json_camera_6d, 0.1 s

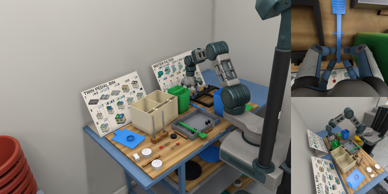R 297 -3 1742, -1 91 42, -99 -5 9, 41, tips 0 -30 157, 30 0 158, 0 30 158, -30 0 158. Base. Camera 926, -10 -87 -48
{"arm": {"position": [0.297, -0.003, 1.742], "rotation": [-0.106, 0.416, -0.903, -0.994, -0.052, 0.092], "gripper": 0.041, "thumb": [0.000, -0.030, 0.157], "index": [0.030, 0.000, 0.158], "middle": [0.000, 0.030, 0.158], "ring": [-0.030, 0.000, 0.158]}, "base": [0.000, 0.000, 0.000]}

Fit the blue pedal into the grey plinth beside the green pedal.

{"arm": {"position": [0.299, 0.010, 1.750], "rotation": [-0.110, 0.416, -0.903, -0.994, -0.054, 0.096], "gripper": 0.040, "thumb": [0.000, -0.030, 0.158], "index": [0.030, 0.000, 0.158], "middle": [0.000, 0.029, 0.158], "ring": [-0.030, 0.000, 0.157]}, "base": [0.000, 0.000, 0.000]}
